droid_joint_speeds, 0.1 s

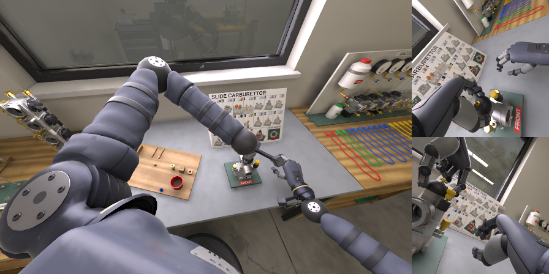R joints 46 43 -85 99 -61 -24 129, 566 -48 73, 50 51 -70, 63 34 70, 23, tips 15 28 124, 24 66 125, 6 66 126, -10 40 66, -21 39 60. L joints 99 29 -117 120 46 -69 101, 485 64 140, 0 1 -100, -100 8 0, 39, tips 16 -19 124, 24 -73 125, 6 -73 125, -10 -40 60, -21 -40 54. Torso joints 722. Base. Head 32 48. Camera 116 42 632, 56 36 -74, 54 -84 0

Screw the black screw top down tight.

[-0.01, 0.00, 0.01, -0.01, -0.03, 0.01, 0.03, 0.76, 0.000, 0.000, 0.000, 0.000, 0.000, 0.000, 0.000, 0.000, 0.000, 0.000, 0.000, 0.000, 0.000, 0.000, 0.000, 0.31, 0.29, -0.42, -0.15, 0.21, 1.55, -1.62, 0.74, 0.000, 0.000, 0.000, 0.000, 0.000, 0.000, 0.000, 0.000, 0.000, 0.001, -0.006, -0.013, 0.000, 0.000, 0.000, 0.003, 0.000, 0.000, 0.00, 0.00, 0.00]
